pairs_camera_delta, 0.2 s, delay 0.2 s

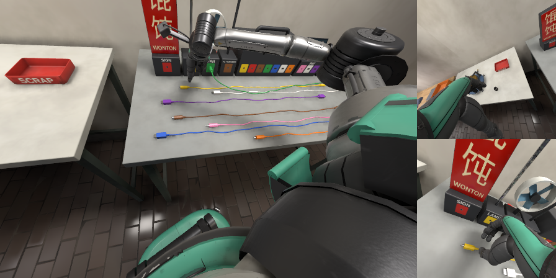R -73 -252 556, -27 50 82, 4 -85 53, 19, tips 15 30 124, 23 63 125, 6 64 125, -10 40 66, -22 39 60. L -386 -92 -60, -12 55 82, 55 73 -41, 96, tips 15 12 123, 21 -106 124, 4 -106 125, -13 -107 122, -28 -104 102. Base. Head -34 46. Camera 386, 12 -55 -82

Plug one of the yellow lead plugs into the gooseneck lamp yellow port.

R: position x=-4 y=+5 z=+3 rotation rx=+1.4 ry=-3.3 rz=-4.8 grip=+1 thumb thumb_x=+0 thumb_y=+0 thumb_z=+0 index index_x=+0 index_y=+1 index_z=+0 middle middle_x=+0 middle_y=+0 middle_z=+0 ring ring_x=+0 ring_y=+0 ring_z=+0 little little_x=+1 little_y=+0 little_z=+0 | L: position x=+0 y=+0 z=+0 | base forward=+0 left=+0 turn_left=+0.0
